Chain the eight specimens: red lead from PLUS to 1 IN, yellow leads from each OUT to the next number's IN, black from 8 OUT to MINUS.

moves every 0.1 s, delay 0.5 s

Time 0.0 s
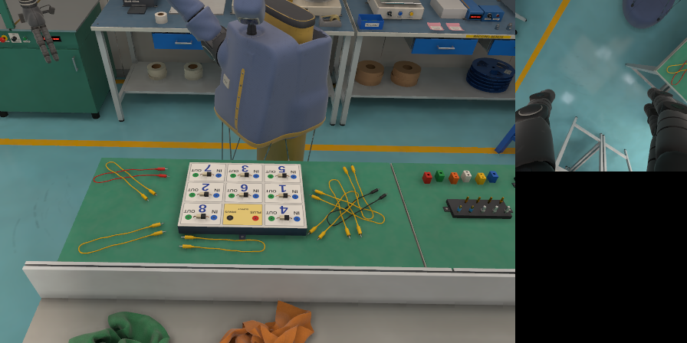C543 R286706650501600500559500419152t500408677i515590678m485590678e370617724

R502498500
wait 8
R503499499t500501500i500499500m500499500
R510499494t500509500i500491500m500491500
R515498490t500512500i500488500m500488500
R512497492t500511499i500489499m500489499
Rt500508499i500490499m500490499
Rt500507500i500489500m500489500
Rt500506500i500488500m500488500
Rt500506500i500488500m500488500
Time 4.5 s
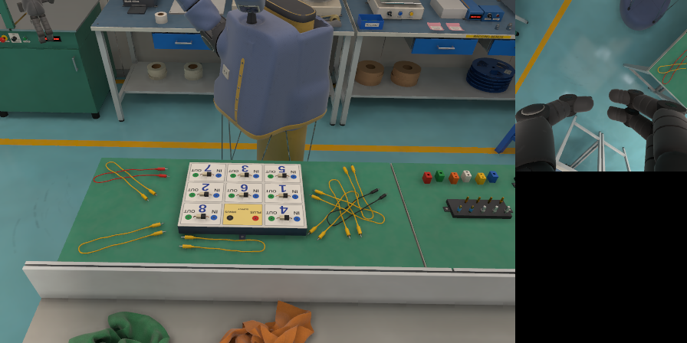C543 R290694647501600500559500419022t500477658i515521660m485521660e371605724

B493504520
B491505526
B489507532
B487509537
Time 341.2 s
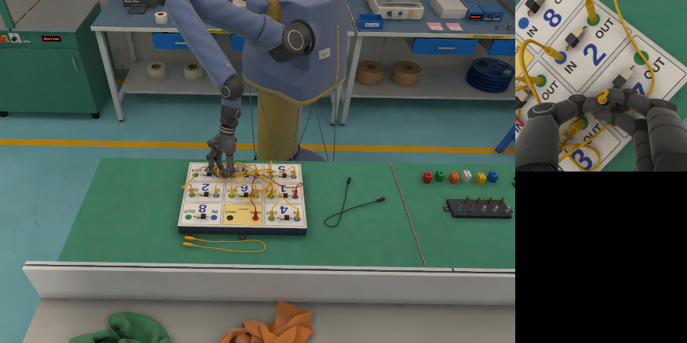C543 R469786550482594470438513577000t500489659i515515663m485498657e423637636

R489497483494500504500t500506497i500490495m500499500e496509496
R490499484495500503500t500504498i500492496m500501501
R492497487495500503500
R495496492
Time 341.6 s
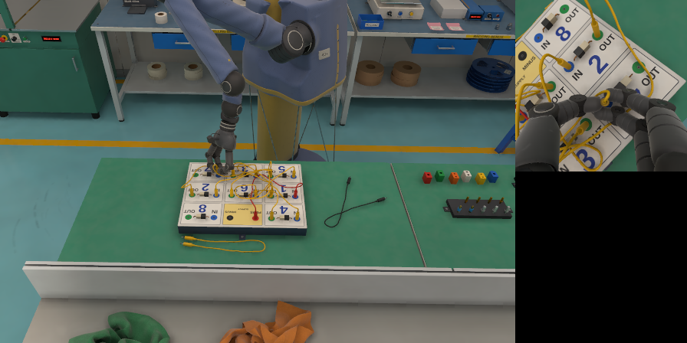C543 R467780548479590463437517576000t500490659i515513663m485500658e424635639

R497498496498500501500
R498499498t500505497
Rt500506497i500491495m500499500
R500499501500500500500t500507496m500498499
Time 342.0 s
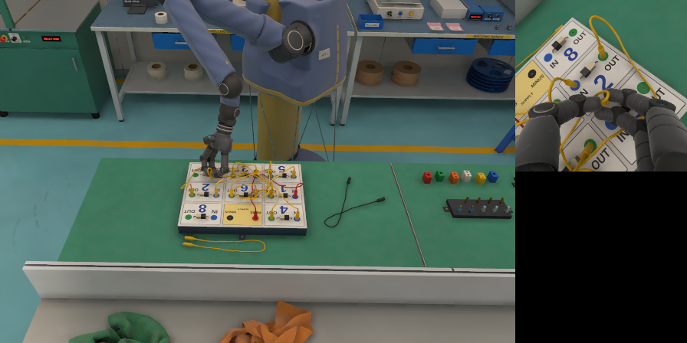C543 R462779540474586455436519575000t500490659i515513663m485501658e423636639

Ri500490494
R501498501t500508495i500489494m500497499
R504496505501500500500
R506495509502500500500
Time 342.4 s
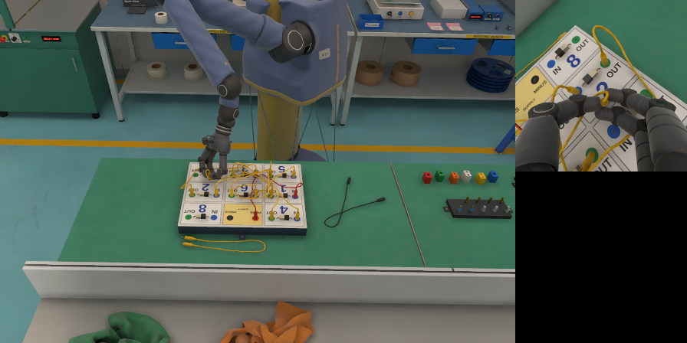C543 R461779538473584453436520574000t500490659i515513663m485501658e423637638

R509494511504500499500t500506497i500491495m500499500
R510494513505500498500t500504498i500492496m500501501
R510494514506500499500
R511496514506500499500
R511502513505500499500
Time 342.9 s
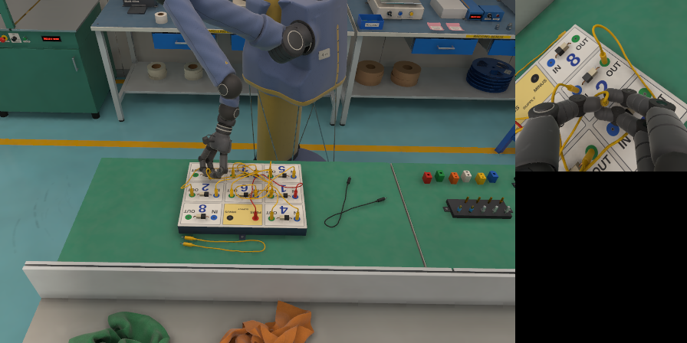C543 R462778539473585454436520574000t500490659i515513663m485500658e423636639

R509506512504500499500
R506507508
R503506503
R501503501501500500500
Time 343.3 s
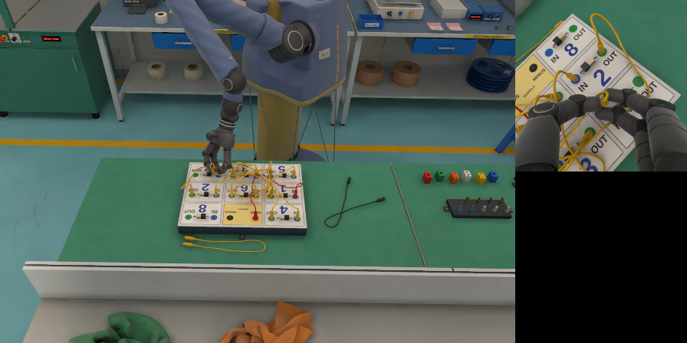C543 R466776545474588461436515575000t500490659i515513663m485501658e425633639

hold
hold
hold
hold
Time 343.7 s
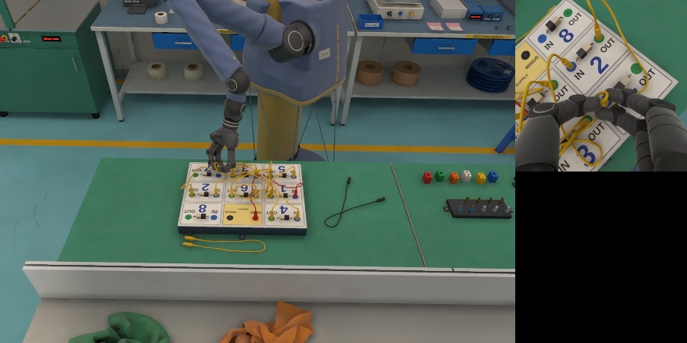C543 R469779549475590465436512576000t500490659i515513663m485501658e426633637

R500499501
R500500501
R500501501
R500502501
R501502500
R501502500
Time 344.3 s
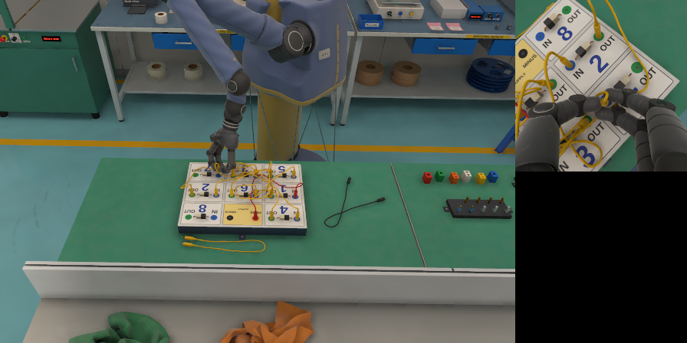C543 R469780549476591465436512576000t500490659i515513663m485501658e427633636

R501502501
R501502501
R501503501
R501503501t500505497i500491495m500499500
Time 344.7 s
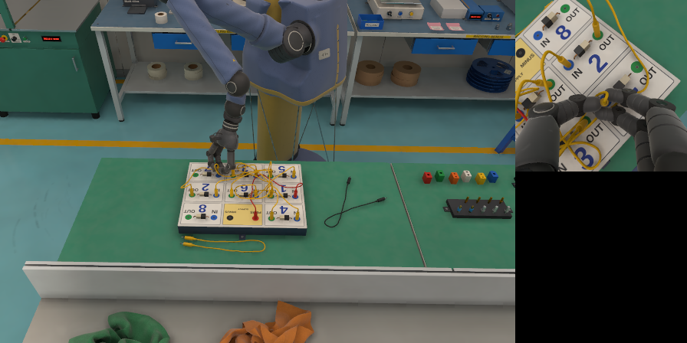C543 R468781549476591466436512576000t500490659i515513663m485501658e426634636

R501502500t500506496
Rt500507496i500490495m500498499
Ri500490495
Rt500508496i500489495m500497499
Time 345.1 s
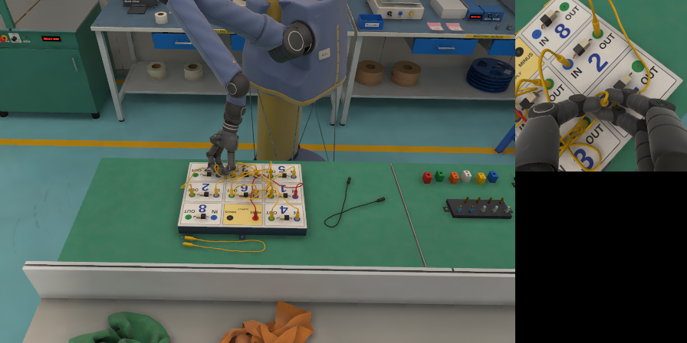C543 R469782549475591465436512576000t500490659i515513663m485501658e426634635

hold
Rt500510494i500488493m500496498
R501501501t500516490i500483490m500492495
Rt500520486i500479487m500488492
R500501501
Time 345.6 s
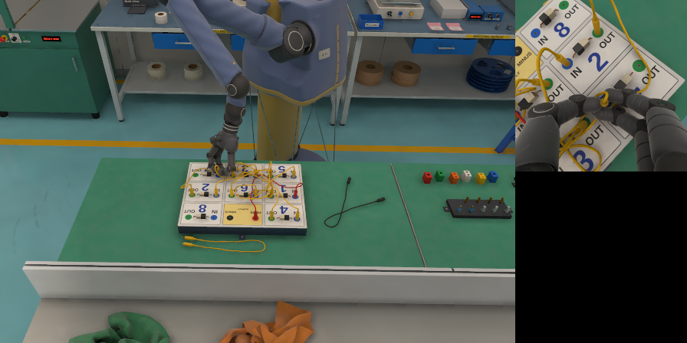C543 R469783549475591465436512576000t500490659i515513662m485500658e426635634

R500502501
R501503501
R501504501t500518488
R500505500
R500506500
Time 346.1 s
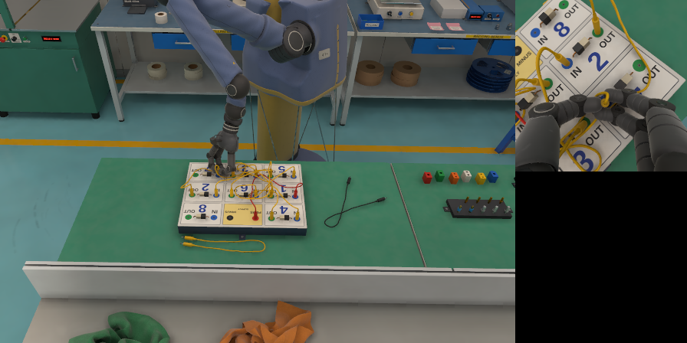C543 R469783549475591465436512576000t500491658i515513662m485499657e426635634

R500506500
R500505500
hold
hold
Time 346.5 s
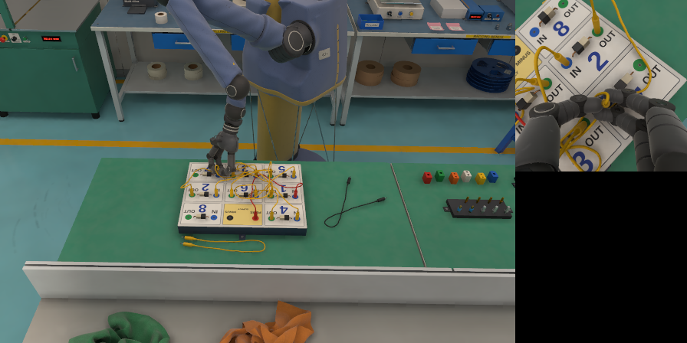C543 R469784549475591465436512576000t500492657i515512661m485499656e426636633

R501501501t500517489m500490494
R501499501t500510493i500487492m500497497e496504501
R500498502t500496499i500500497m500512502e496504503
R500497504t500486503i500509499m500519503
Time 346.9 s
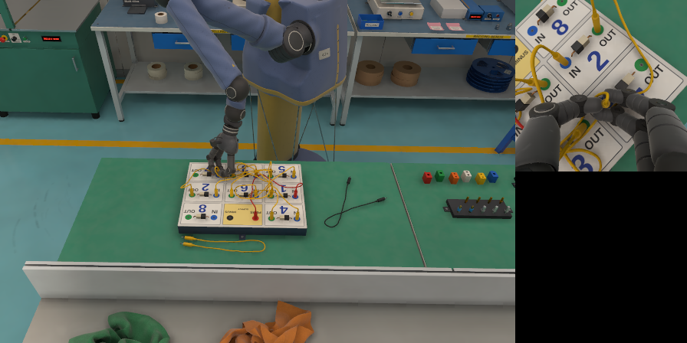C543 R468785548475591465436512576000t500492656i515512660m485499656e426636632

R500494505t500485503i500510499m500516503
R500492505t500487502i500510500m500516503
R500494504t500495500i500505500m500509501
Rt500499500i500501501m500505501
Rt500501500
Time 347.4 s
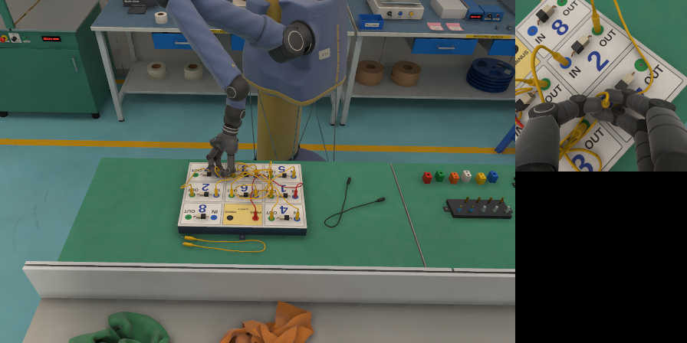C543 R468785548476591466436512576000t500491656i515512660m485501656e425637633

R501499500
Rt500501500i500499500
hold
R502493503
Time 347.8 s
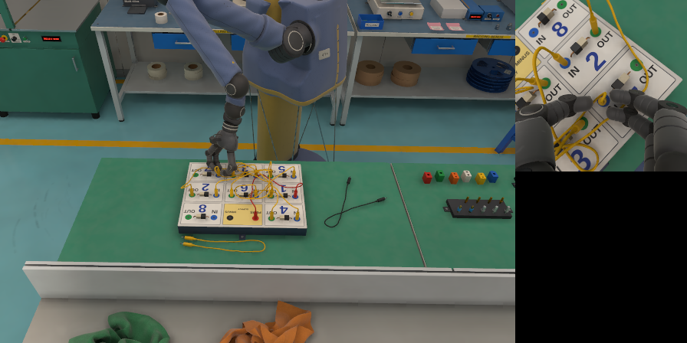C543 R468783550475591465436512576024t500476659i515523660m485520660e426635635

R504484507
R506468508
R505450506499499500500
R498448492500496500500
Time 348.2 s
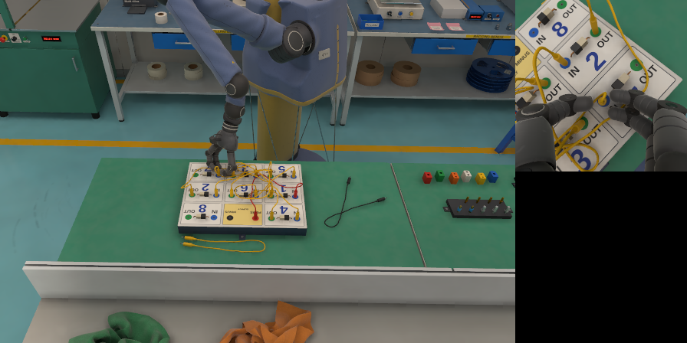C543 R468783550476591465436512576023t500477659i515522660m485522660e426635635

R489461469501491500500
R482478450500487501500
R479491443500485501500
R479496444499483502500
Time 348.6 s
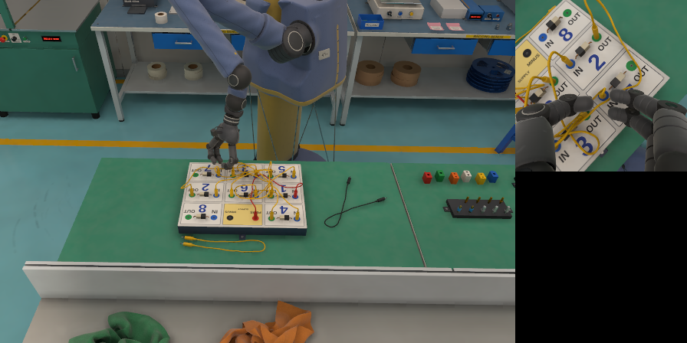C543 R470770552476590465436512576022t500477659i515522660m485522660e428627645

R480497444498482502500
R480497445498481503500
R480499445497480503500e493521477
R480499445496481503500e493522477
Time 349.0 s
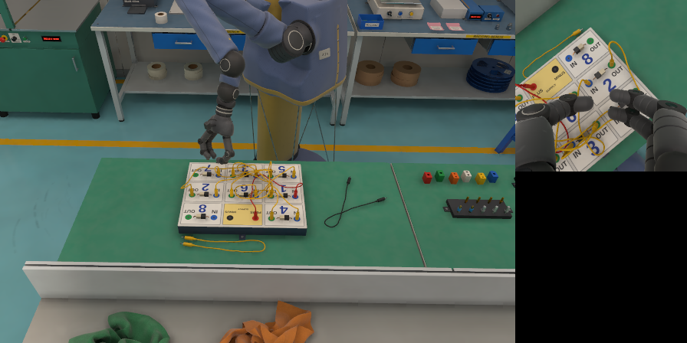C543 R464758537480591462425511565022t500477659i515522660m485522660e428626648

R479499444496481504500e497521473
R479502445496482504500
R480506445495483504500
R483519454495484504500
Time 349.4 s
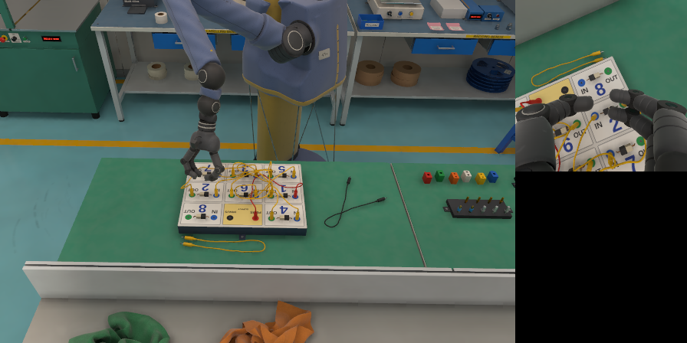C543 R455758511489590458410509542022t500477659i515522660m485522660e425633640

R489539470495486504500
R494551484495489503500e494533477
R498550495496493502500e493531482
R500540501498496502500e496524485
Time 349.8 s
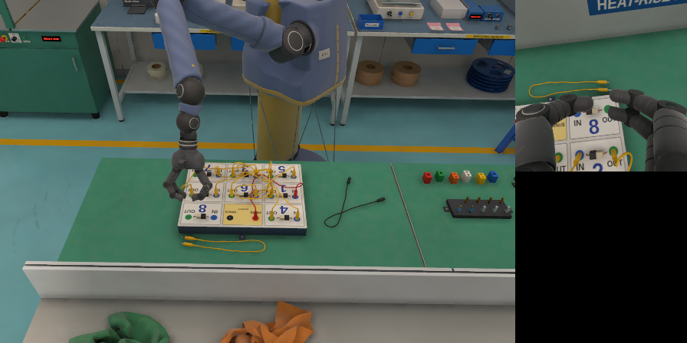C543 R446759486498588452401505514022t500477659i515522660m485522660e425640629

R501526503
R502514502
hold
hold
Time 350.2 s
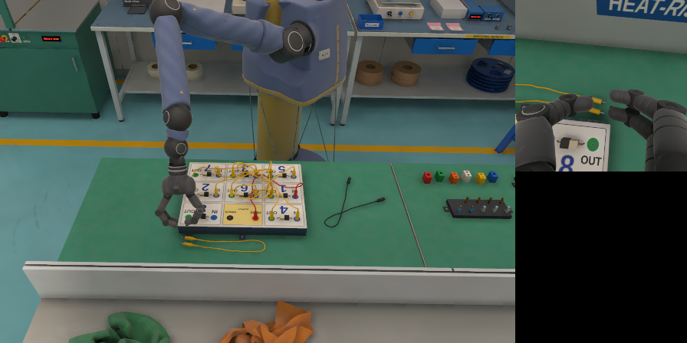C543 R442776474504585448400501495022t500477659i515522660m485522660e424651618

hold
R500502501t500505500i500495500m500495500
R500505501
R500507501i500495500m500495500
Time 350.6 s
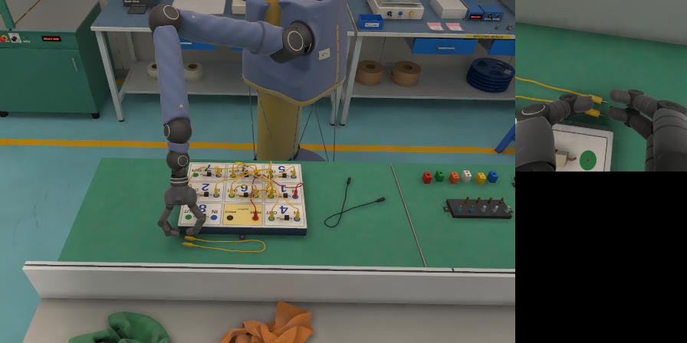C543 R442787474504585447400500492022t500477659i515522660m485522660e423656614

R501509501t500503500i500495500m500495500
R501510501t500503500i500495500m500495500
R500510501t500503500i500495500m500495500
R500508501t500504500i500495500m500495500
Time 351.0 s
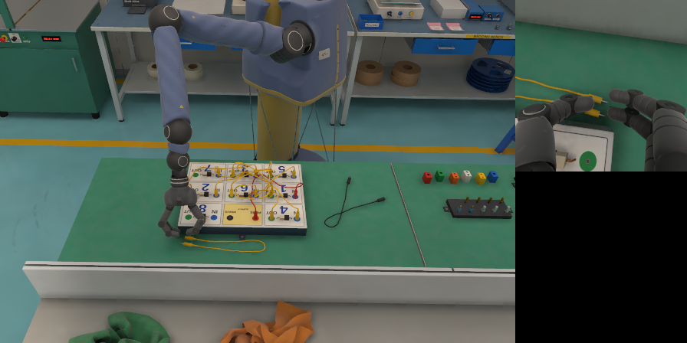C543 R442788474504585447400500492018t500479659i515520660m485520660e423657614

R500506500t500504500i500495500m500495500
R502502496t500504500i500495500m500495500
R504499491t500504500
R506498486t500505500
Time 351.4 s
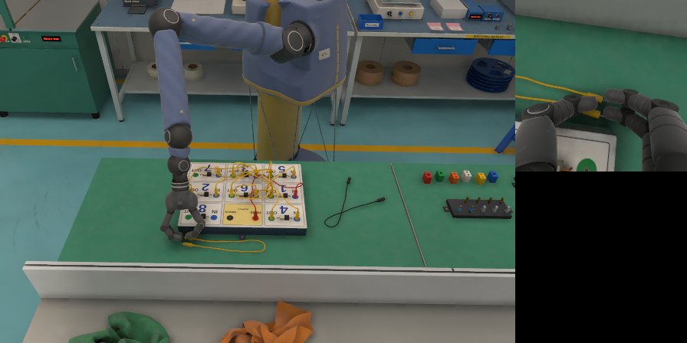C543 R442793474504585447400500492008t500483659i515514660m485514660e423659612

R507499483t500502499i500498499m500498500e503517484
R506499481t500503497i500496498m500496498
R507499481t500505496i500495497m500495497
R506498482i500495497m500495497
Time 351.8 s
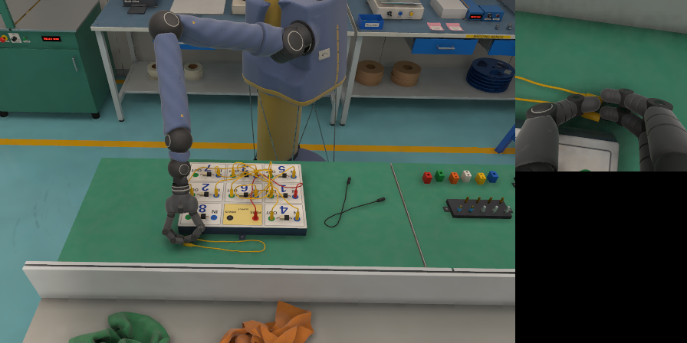C543 R443795472504585447400500492000t500488659i515508661m485508660e424661610

R507498483
R505497486
R504497490m500497499
R502495497t500499500i500502500m500502500
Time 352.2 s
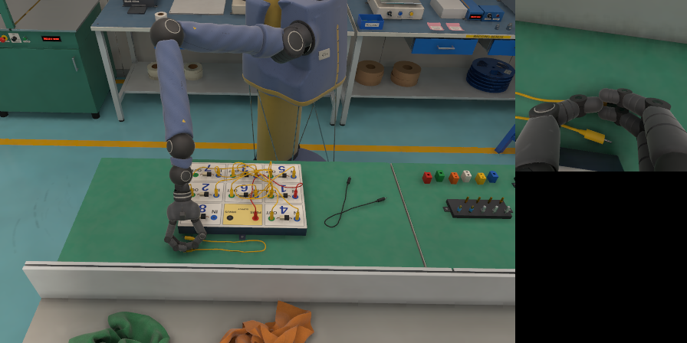C543 R445796464504585447400500492000t500492657i515505660m485505659e425665605

R500492503t500491502i500511501m500511501
R499487504t500485502i500515501m500516501
R500484502i500514501m500514501
R500483501
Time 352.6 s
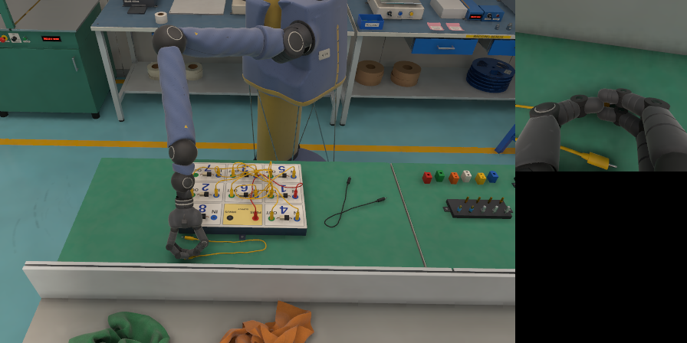C543 R448795457504585447400500492000t500493657i515504659m485504658e427669600

R500485501t500497500e498502502
R500490501i500502500
hold
hold
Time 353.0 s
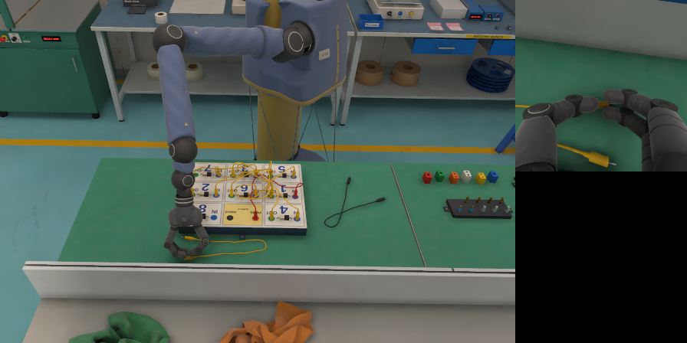C543 R448792457504585447400500492011t500482659i515515660m485516659e427668600

hold
hold
hold
hold
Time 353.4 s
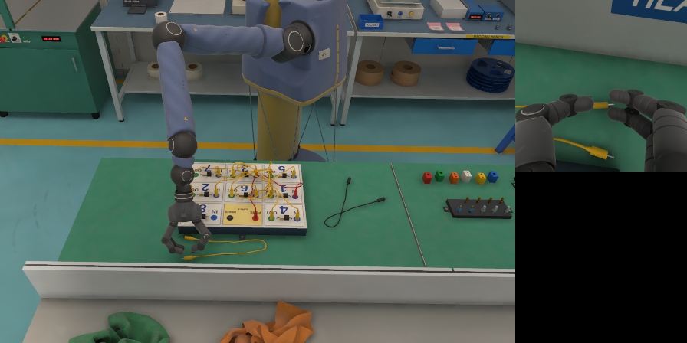C543 R448787457504585447400500492022t500477659i515521660m485521660e427667602

R499497502
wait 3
R501498501502495504500
R501497501504489509500
R501497502507484514500e511505482
R501496502509481517500
R501496501509482515500
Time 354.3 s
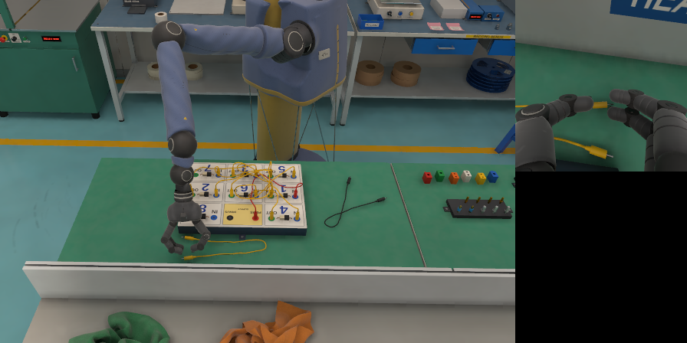C543 R448787457504585447400500492022t500477659i515522660m485521660e427666602

R501497501506488510500e521490479
R500498502504493505500e522484482
R500497502503494504500e522484484
R501497501503495504500e523485484
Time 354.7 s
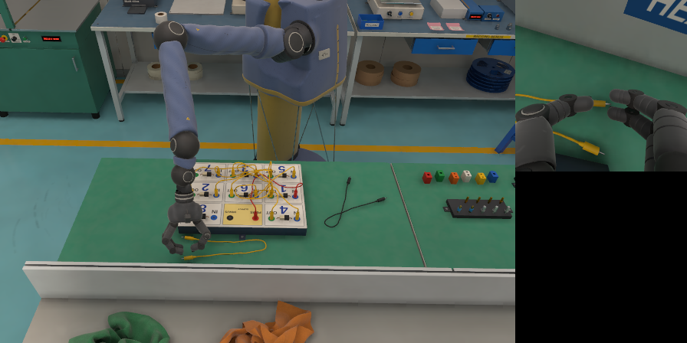C543 R448787457501588453403488477022t500477659i515522660m485521660e429665598

R500497501503495504500e523486484
R500497501502494503500e523487484
R500497501502494503500e524488485
R501497502503495504500e524491484
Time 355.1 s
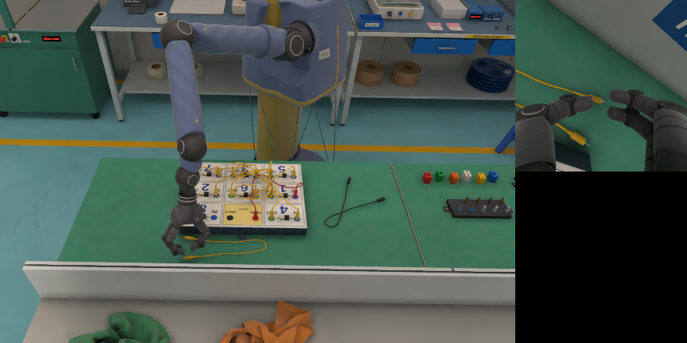C543 R447787458495592461413477457022t500477659i515522660m485521660e438659591

R501497501503495504500e524492484
R500497501502494503500e524493484
R500497501503493504500e528493483
R500497502504492505500e535493479
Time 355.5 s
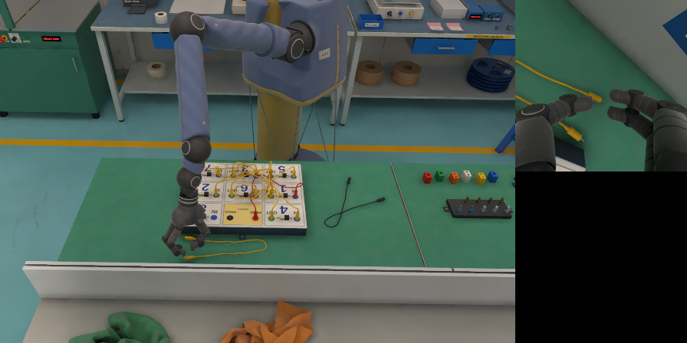C543 R448787457492593465419474448022t500477659i515522660m485521660e448650586

R501497501505491505500e539493478
R501497501505491505500e540496477
R501497501505491505500e539499478
R501498502505491504500e538502478
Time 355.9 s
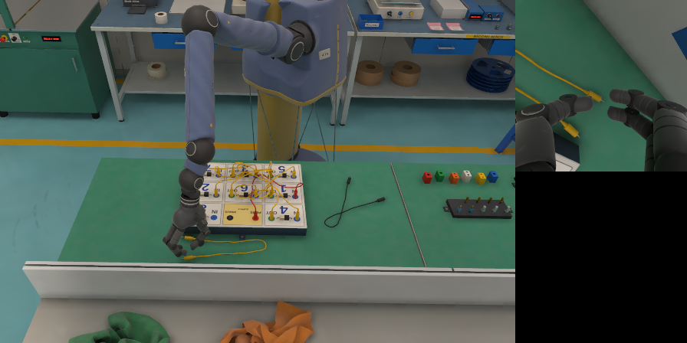C543 R448786458490594468425472440022t500477659i515522660m485521660e459643580

R500497502505491504500e538505479
R500497501506490505500e541509477
R500497501507488506500e546512475
R501497501508487506500e547516475
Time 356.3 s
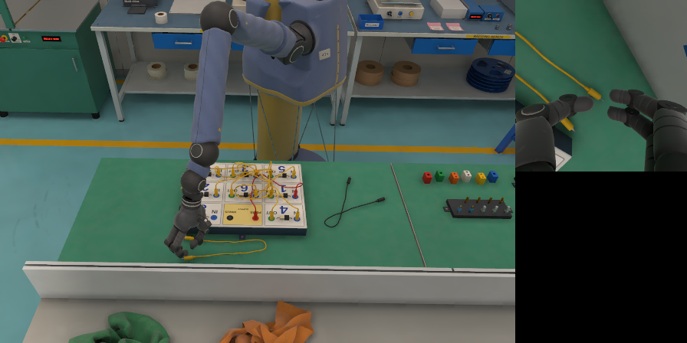C543 R448786458486596474436471429022t500477659i515522660m485521660e477637573

R501497501508487506500e545521476
R501497500508486505500e543525477
R501498500509486505500e540531476
R500499500510485505500e537536477
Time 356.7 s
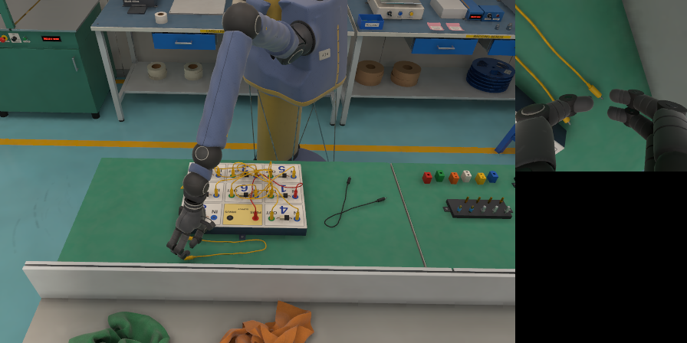C543 R448786458483596480449474418022t500477659i515522660m485521660e495636565

R500503500508489504500e527536480
R500509503
R499508504500499500500
R499502503
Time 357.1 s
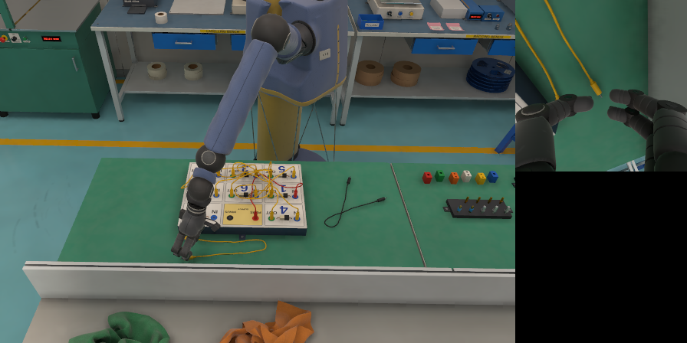C543 R448786458477597488469481407022t500477659i515522660m485521660e517641556

hold
hold
R500499501
R500502502500500502500
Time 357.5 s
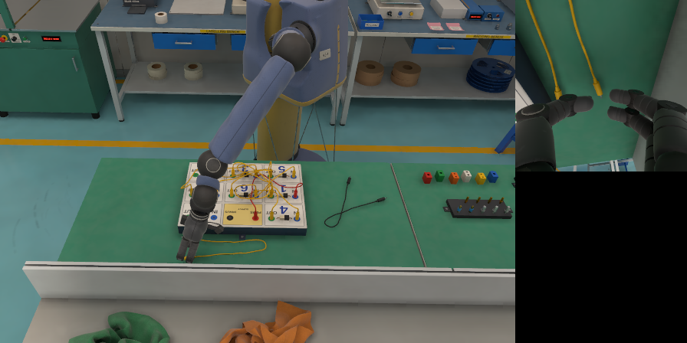C543 R448788458473596495485491402022t500477659i515522660m485521660e531651549

R500505503499501505500
R501507503498501508500
R501508502498501510500
R500510502499501508500
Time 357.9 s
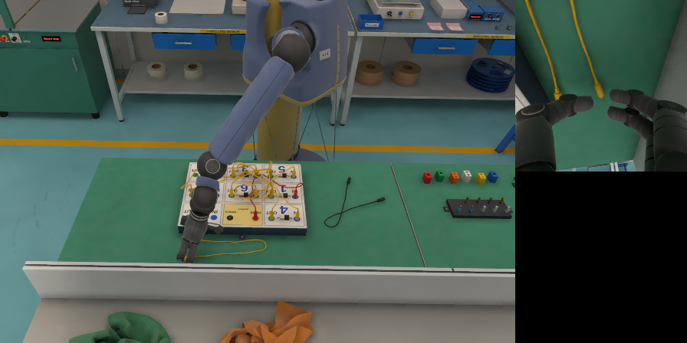C543 R448789458473596495485490402022t500477659i515522660m485521660e531652549

R500512502499500505500
R499510502
R499505502
hold
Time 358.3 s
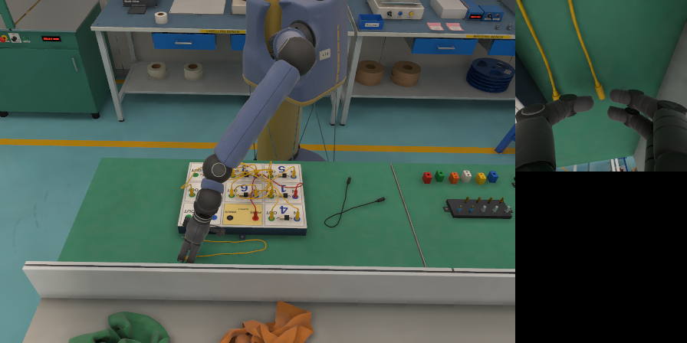C543 R448792459466594494485488402022t500477659i515522660m485521660e537654547

hold
Rt500505500i500496500m500496500
Rt500506500i500495500m500495500
R500499501i500495500
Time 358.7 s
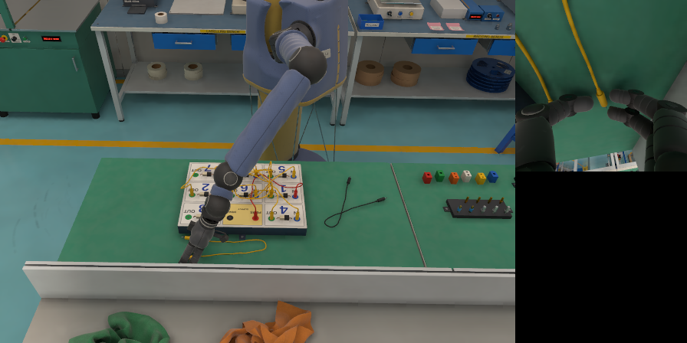C543 R447797459459591493485486402022t500477659i515522660m485521660e544660545

Rt500504500i500495500m500495500
Ri500495500m500495500
Rt500503500i500495500m500495500
Rt500504500i500495500m500501500
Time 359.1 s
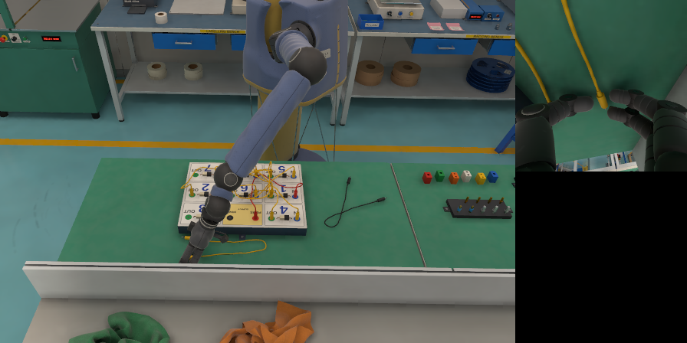C543 R447798459459591493486485402020t500478659i515521660m485520660e544660545

Rt500499499i500496500
Rt500500499i500501500m500499500
Rt500502498i500498499m500496499
Rt500506497i500497499m500494498
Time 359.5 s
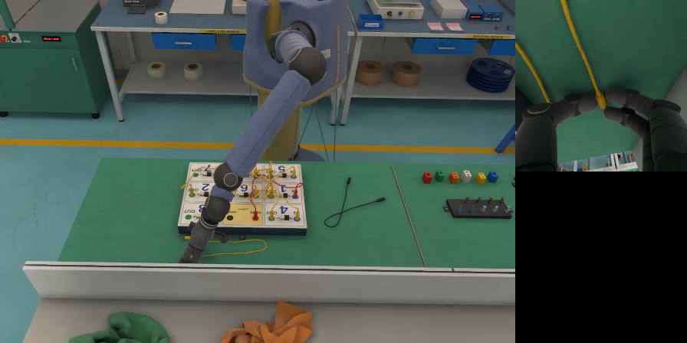C543 R447798459459591493485485402009t500484659i515515660m485514660e544660545

Rt500507496i500496498
hold
Rt500507496i500494498m500497500
hold
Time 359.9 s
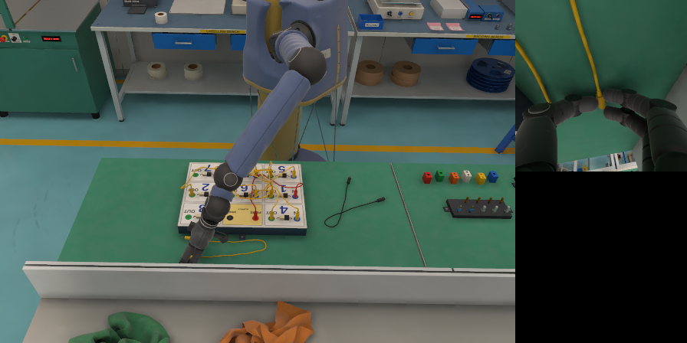C543 R447798459459591493485485402006t500484659i515512659m485514660e544660545

Rt500508496i500494497
Ri500493497
R500497501t500510495i500491496m500499500
R500489501t500510494m500498500
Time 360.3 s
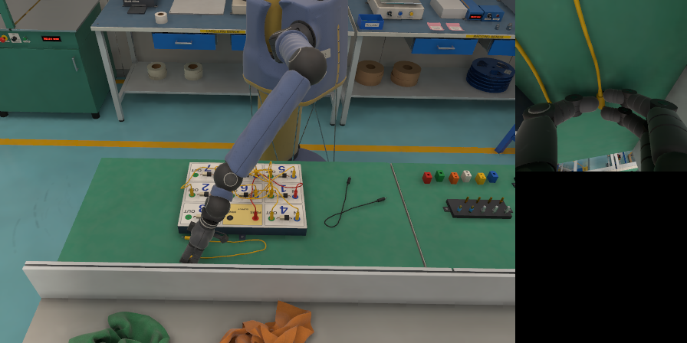C543 R447798459459591493485485402004t500485659i515512659m485510658e544660545

R500478501t500511494i500489495m500498500
R501458501i500487494m500497500
R501441499499501499500t500511493i500486493
R500430497498503497500
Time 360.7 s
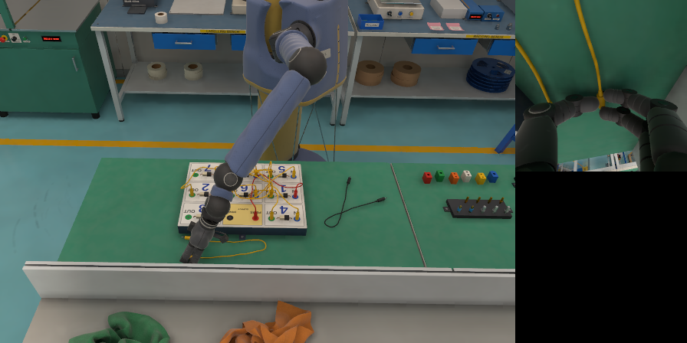C543 R447798459459591493485485402002t500486659i515513660m485508658e544660545

R498427495496504493500t500512492i500485492e478465517
R497428493495505490500e473472515
R497431493496505487500t500513491i500484491e468482511
R497431493496505486500e461487509
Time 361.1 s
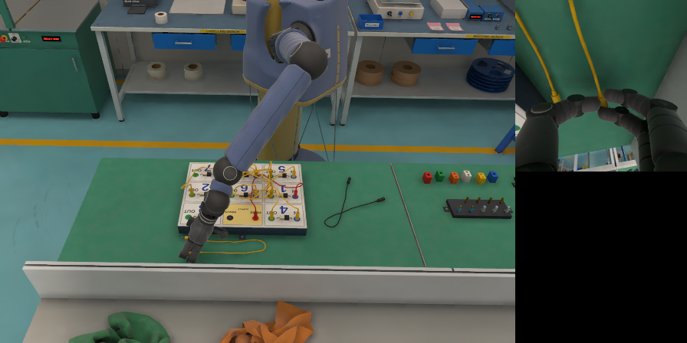C543 R447789459459591492486485402000t500488659i515513661m485506658e545654548

R497431494497506485500t500513490i500483490m500499500e452490510
R497429496498507486500t500514490e444496508
R497428497499508488500e438502507
R496433499500508491500t500515489i500482489e435503511
